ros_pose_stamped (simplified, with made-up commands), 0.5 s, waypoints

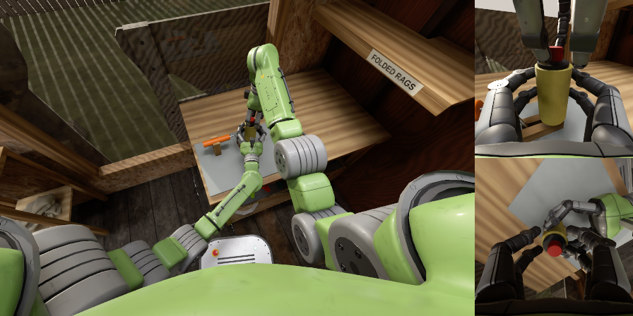R 590 -132 948, -1 0 -100, -89 45 1, 39, tips 18 -28 147, 18 27 146, -18 27 147, -18 -28 147. L 595 -117 892, 99 -12 0, -12 -99 0, 47, tips 18 31 146, 18 -33 146, -18 -32 146, -18 31 146. Base. Camera 99 -7 1511, 49 -5 -87, -10 -100 0
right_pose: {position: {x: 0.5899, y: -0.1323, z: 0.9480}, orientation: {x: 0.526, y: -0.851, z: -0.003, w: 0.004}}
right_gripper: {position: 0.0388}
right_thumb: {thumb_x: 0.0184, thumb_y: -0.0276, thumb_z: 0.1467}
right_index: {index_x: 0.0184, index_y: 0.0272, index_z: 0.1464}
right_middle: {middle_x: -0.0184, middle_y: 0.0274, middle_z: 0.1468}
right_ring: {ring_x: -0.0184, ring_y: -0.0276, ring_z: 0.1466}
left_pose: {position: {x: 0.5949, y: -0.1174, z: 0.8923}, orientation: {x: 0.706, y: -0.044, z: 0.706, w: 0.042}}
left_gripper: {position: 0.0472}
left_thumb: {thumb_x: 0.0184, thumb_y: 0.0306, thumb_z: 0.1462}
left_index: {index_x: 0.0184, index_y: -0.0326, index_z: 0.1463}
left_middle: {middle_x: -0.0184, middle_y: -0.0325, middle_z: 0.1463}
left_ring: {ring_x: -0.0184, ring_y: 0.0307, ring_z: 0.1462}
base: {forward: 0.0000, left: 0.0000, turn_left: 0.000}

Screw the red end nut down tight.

right_pose: {position: {x: 0.6100, y: -0.1290, z: 0.9484}, orientation: {x: 0.918, y: -0.397, z: -0.002, w: 0.002}}
right_gripper: {position: 0.0377}
right_thumb: {thumb_x: 0.0184, thumb_y: -0.0261, thumb_z: 0.1467}
right_index: {index_x: 0.0184, index_y: 0.0261, index_z: 0.1464}
right_middle: {middle_x: -0.0184, middle_y: 0.0273, middle_z: 0.1465}
right_ring: {ring_x: -0.0184, ring_y: -0.0261, ring_z: 0.1466}
left_pose: {position: {x: 0.5949, y: -0.1173, z: 0.8924}, orientation: {x: 0.705, y: -0.044, z: 0.706, w: 0.042}}
left_gripper: {position: 0.0321}
left_thumb: {thumb_x: 0.0184, thumb_y: 0.0143, thumb_z: 0.1420}
left_index: {index_x: 0.0184, index_y: -0.0085, index_z: 0.1402}
left_middle: {middle_x: -0.0184, middle_y: -0.0095, middle_z: 0.1402}
left_ring: {ring_x: -0.0184, ring_y: 0.0097, ring_z: 0.1402}
